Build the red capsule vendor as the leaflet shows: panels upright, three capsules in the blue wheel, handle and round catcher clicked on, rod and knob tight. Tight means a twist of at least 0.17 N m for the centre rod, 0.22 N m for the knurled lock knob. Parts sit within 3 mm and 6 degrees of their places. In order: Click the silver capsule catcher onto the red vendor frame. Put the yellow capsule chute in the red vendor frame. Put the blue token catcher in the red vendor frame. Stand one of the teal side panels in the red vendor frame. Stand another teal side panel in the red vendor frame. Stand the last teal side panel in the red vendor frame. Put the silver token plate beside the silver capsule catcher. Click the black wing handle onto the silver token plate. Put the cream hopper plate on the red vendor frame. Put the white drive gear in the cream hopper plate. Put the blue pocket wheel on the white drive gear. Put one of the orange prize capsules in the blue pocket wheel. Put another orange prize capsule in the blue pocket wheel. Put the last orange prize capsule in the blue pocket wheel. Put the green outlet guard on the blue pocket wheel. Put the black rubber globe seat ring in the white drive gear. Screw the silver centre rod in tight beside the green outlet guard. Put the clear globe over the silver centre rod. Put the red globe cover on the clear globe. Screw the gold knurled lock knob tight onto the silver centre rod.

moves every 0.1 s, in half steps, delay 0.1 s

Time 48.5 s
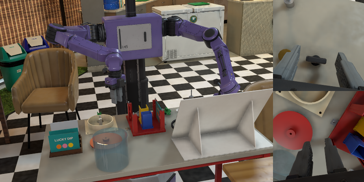C521 R466646602499600499563502577026e395565639 L599676635488579560598500519067e599587672

R365500433498450501500e431528545
R364502435498450501500e443528540
R364506435498450501500e450528538
R364508435497450503500e460526532
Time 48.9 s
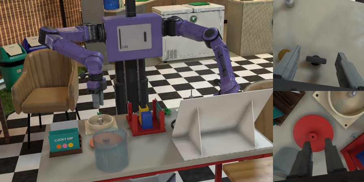C521 R445645591500600498539502592026e384569646 L599676635488579560598500519067e599587672

R367510434498450501500
R367516434498450501500
R367520434498450501500
R370528437498452501500
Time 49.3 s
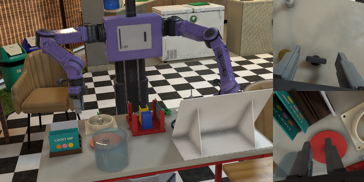C521 R424647581500600497513503599026e379573650 L599676635488579560598500519067e599587672

R374538438498454501500
R394548448498460501500
R427554463498472501500e510530488
R460546481498484501500
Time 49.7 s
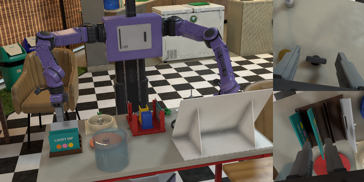C521 R404652571501600497488504599026e379576650 L599676635488579560598500519067e599587672

R484530491
R495512496
hold
hold
